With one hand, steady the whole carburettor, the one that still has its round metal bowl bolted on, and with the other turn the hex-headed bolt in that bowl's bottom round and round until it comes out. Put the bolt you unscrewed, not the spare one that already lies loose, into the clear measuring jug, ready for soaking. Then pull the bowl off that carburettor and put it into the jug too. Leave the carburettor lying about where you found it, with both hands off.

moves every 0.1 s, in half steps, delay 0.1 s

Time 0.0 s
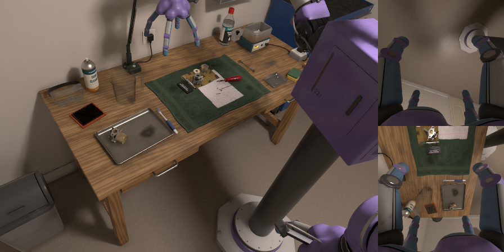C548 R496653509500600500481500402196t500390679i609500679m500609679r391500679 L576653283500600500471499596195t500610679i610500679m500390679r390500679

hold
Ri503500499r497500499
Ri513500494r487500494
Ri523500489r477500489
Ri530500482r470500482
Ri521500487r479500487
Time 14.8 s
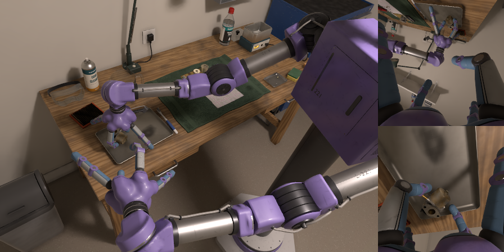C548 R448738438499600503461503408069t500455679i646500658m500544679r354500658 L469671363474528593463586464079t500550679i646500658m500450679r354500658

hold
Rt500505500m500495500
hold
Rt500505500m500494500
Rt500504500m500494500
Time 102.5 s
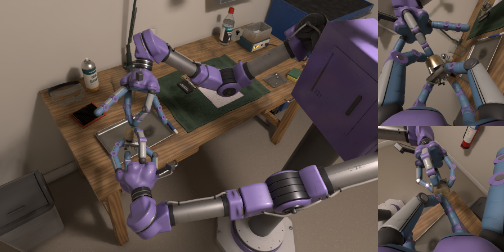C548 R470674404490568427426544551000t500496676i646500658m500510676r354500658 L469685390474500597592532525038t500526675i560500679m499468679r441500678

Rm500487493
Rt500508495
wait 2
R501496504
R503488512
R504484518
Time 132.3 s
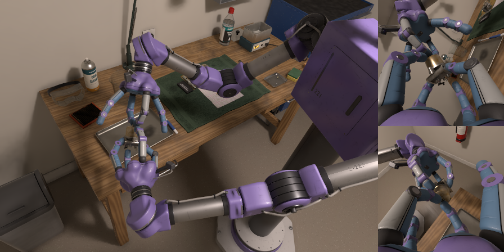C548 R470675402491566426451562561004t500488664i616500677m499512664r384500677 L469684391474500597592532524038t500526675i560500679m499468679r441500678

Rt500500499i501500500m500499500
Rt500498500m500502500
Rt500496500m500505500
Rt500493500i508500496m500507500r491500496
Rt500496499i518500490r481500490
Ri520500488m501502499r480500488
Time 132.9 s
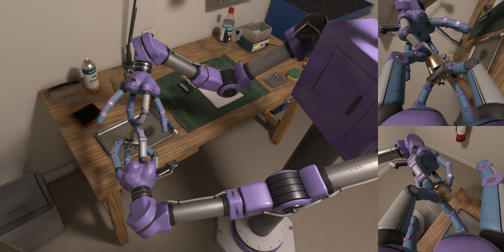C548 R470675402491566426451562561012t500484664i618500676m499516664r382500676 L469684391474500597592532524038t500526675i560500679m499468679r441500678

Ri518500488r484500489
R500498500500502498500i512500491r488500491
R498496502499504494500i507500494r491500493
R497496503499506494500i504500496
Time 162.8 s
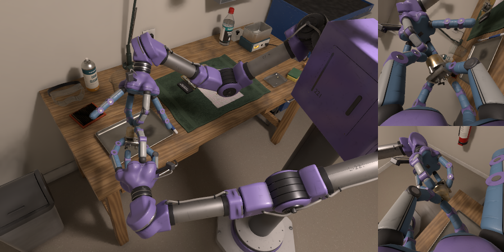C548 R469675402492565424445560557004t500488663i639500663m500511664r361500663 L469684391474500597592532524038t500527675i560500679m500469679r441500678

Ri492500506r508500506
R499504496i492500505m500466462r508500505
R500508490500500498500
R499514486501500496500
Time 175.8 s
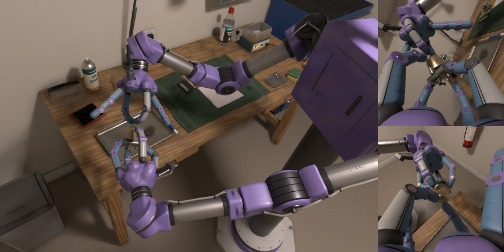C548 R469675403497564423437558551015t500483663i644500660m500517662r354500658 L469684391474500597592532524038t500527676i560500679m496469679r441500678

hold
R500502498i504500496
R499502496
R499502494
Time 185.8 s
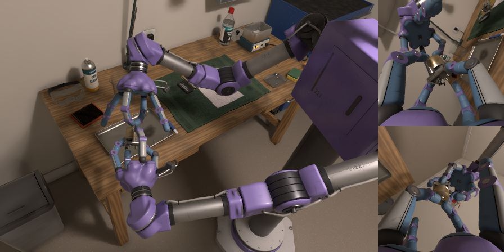C548 R469676402497564423464428441009t500486664i623500675m500514664r384500677 L469684391474500597592532524038t500527676i560500679m497469679r441500678

Ri512500492r483500490
Ri511500491r484500489
Ri509500493r487500490
Ri505500496r490500492
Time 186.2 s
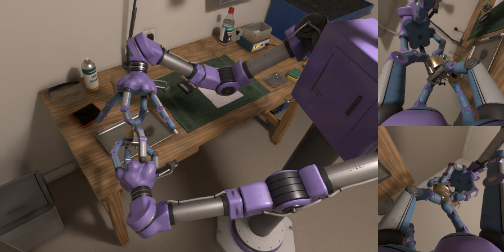C548 R469676402497564423464428441009t500486663i638500664m500514663r362500664 L469684391474500597592532524038t500527676i560500679m497469679r441500678

Ri508500493
Rt500498500i505500496m500502500
Rt500497500i503500497m500503500
R500500500500498500500
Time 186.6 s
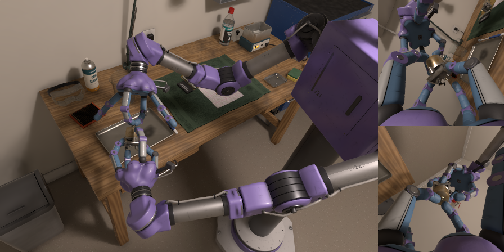C548 R469676402497564423464428441011t500485663i645500659m500515663r355500658 L469684391474500597592532524038t500527676i560500679m497469679r441500678

R498500500497492497500
R498500500494486493500i501500499
R496502501491480488500
R496502499491474486500
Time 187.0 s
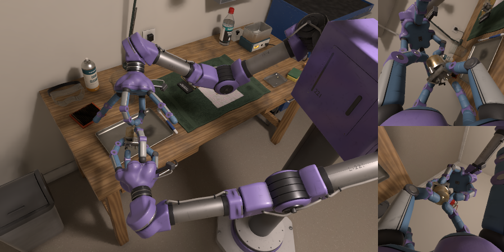C548 R469676402505562422466427440014t500483663i646500658m500517663r355500658 L469684391474500597592532524038t500527676i560500679m497469679r441500678

R496502499490470484500
R496500499488470484500
R496500499489474486500
R496502499493478487500
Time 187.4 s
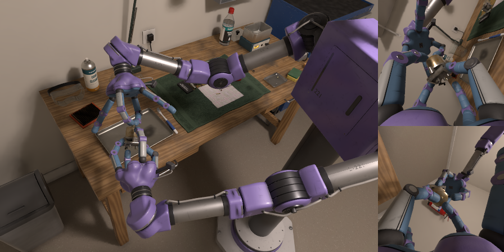C548 R469676402529553420470426440014t500483663i646500658m500517663r355500658 L469684391474500597592532524038t500527676i560500679m497469679r441500678

R498500500496486493500
R500500500499494496500
hold
hold
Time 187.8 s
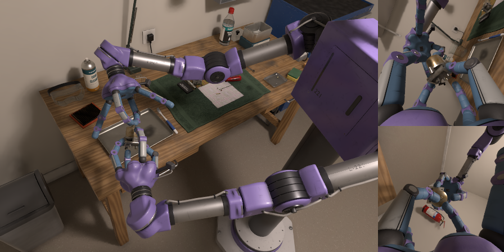C548 R469676402539549422472425440014t500483663i646500658m500517663r355500658 L469684391474500597592532524038t500527676i560500679m497469679r441500678

hold
Rt500505500m500495500
hold
Rt500505500m500495500
Rt500505500m500495500
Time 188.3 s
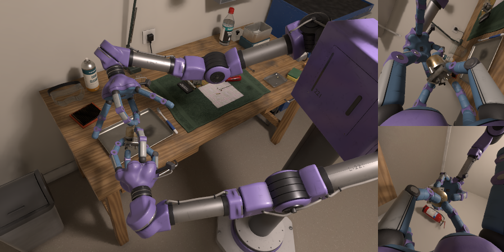C548 R469676402538549422472426439007t500487663i646500658m500514663r355500658 L469684391474500597592532524038t500527676i560500679m497469679r441500678

Rt500500499m500495500
Rt500506495i498500501m500491493r501500501
Rt500515486i493500506m500479480r507500505
Rt500523478i492500506m500470467r508500506
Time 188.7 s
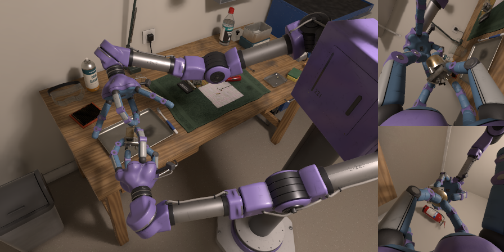C548 R469676402538549422472426440004t500487664i645500658m500510664r355500658 L469684391474500597592532524038t500527676i560500679m497469679r441500678

Rt500524477i492500506m500468464r508500506
Rt500525477i492500506m500467464r508500506
Ri492500505r508500505
Rt500524477i492500505r508500505
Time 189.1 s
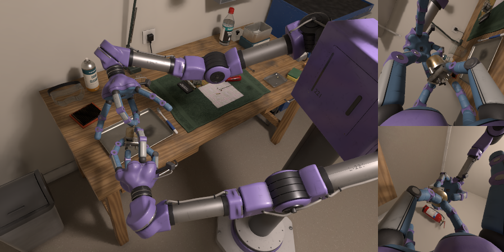C548 R469676402538549422472425440003t500488664i635500665m500511664r365500666 L469684391475500597592532524038t500527676i560500679m496469679r441500678

Ri492500505m500466463r508500505
Ri492500504r508500505
Ri492500504r508500504
Ri493500504r508500504
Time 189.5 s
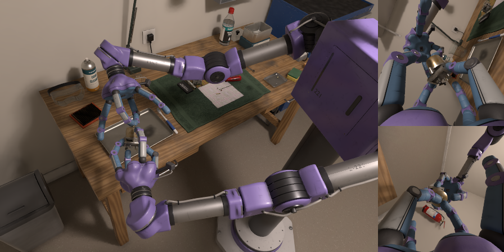C548 R469676402538549422472425440003t500489664i625500672m500511664r375500672 L469684391475500597592532524038t500527676i560500679m496469679r441500678

Rr507500504
Ri496500503
Ri496500502
hold
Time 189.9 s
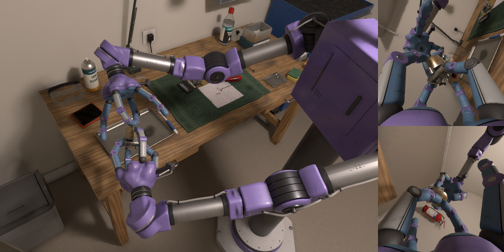C548 R469676402538549422472425440003t500489664i619500676m500511664r383500677 L469684391475500597592532524038t500527676i560500679m496469679r441500678

R502502498500500500500
R501504494
R500506490502498500500
R499510486502496502500
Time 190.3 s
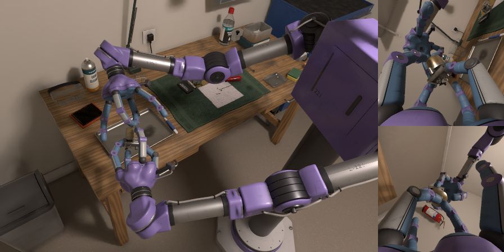C548 R469676402539549422473425439003t500489664i615500677m500511664r384500677 L469684390475500597592532524038t500527676i560500679m495469679r441500678

R498512484501494504500
R500514482501492504500
R502514481503492503500
R502512481502494502500
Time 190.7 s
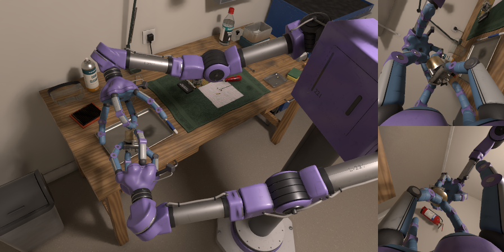C548 R468677400541551424478425438003t500489663i615500677m499511663r384500677 L469685389474500597592532525038t500527676i560500679m492469678r441500678

R504512483500496502500
hold
hold
hold
R505512485500496500500
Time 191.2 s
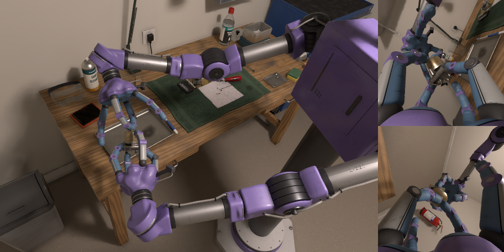C548 R468678399542552426480425437003t500489663i615500677m499511663r384500677 L469686388473501596591532525038t500527676i560500679m491469678r441500678

R504516483502494498500
R503518479502494498500
R504522474500492500500
R506522474500492502500
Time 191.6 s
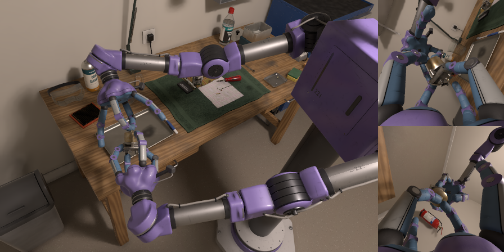C548 R467679399544552427481426435003t500489663i615500677m499511663r384500677 L469686388473501596591532525038t500527676i560500679m489469678r441500678

R508524473502492502500
R509522475500494502500
R511520475500494502500
hold
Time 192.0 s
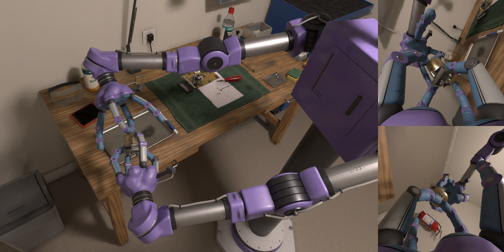C548 R467680398547553429484426434004t500489662i615500677m499512663r384500677 L469687388473502596591532525037t500527676i560500679m483470677r441500678

R512518479
hold
hold
R513516485498500500500
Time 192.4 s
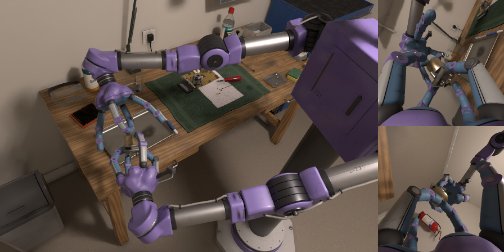C548 R467680397547554430485427434004t500489662i615500677m499512663r384500677 L470687388473502596591532525037t500528676i560500679m482470676r441500678

R514512491498500502500
R518506496497502503500
R518502500497502503500
R517500504497502503500
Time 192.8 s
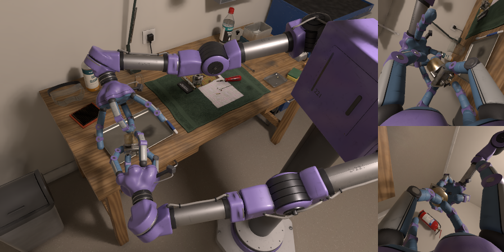C548 R467679398545554429485426434004t500489662i615500677m499512663r384500677 L470687388473501596591532525038t500528676i560500679m484470677r441500678

R514496507497502503500
R512494508497502503500
R510492508497502503500
R506494507497502503500
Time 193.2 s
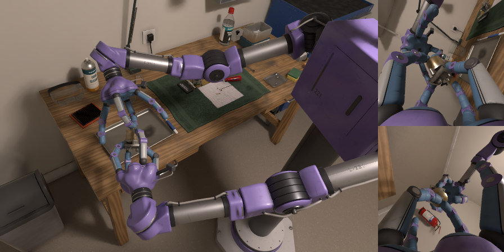C548 R469677401541554427485424436003t500489663i615500677m500512663r384500677 L470685390475500597592532524038t500528676i560500679m492470678r441500678

R503496505
hold
hold
hold
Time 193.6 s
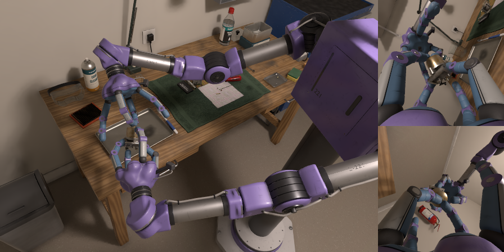C548 R469676402539554425486423437003t500489663i615500677m500512664r384500677 L469684391475500597592532524038t500527676i560500679m495470678r441500678

R500500500500500500500
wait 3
Rt500515487m499477480
Rt500503498m500495497
Rt500498500m500502500
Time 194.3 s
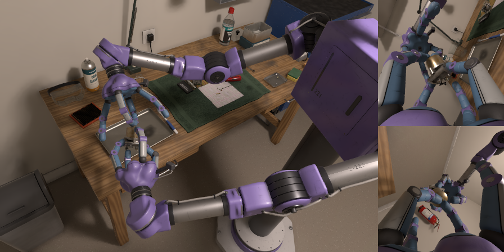C548 R469676402539554425486423437003t500489663i615500677m500512664r384500677 L469684391475500597592532524038t500527676i560500679m495470678r441500678

Rt500496500m500504500
Rt500492500i506500497m500508500r494500497
Rt500494500i516500491m500507500r483500491
Rt500497500i517500491m500503500r478500486
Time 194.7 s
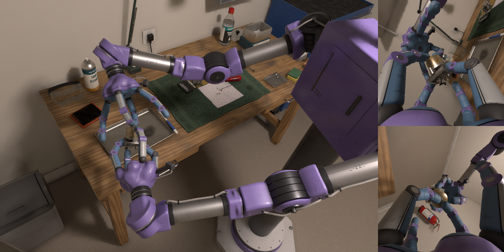C548 R469676402539554425486423437011t500485663i617500676m500515663r383500677 L469684391475500597592532524038t500527676i560500679m495470678r441500678

Ri516500490r481500487
Ri513500491r487500490
Ri512500491r492500493
Rr495500496
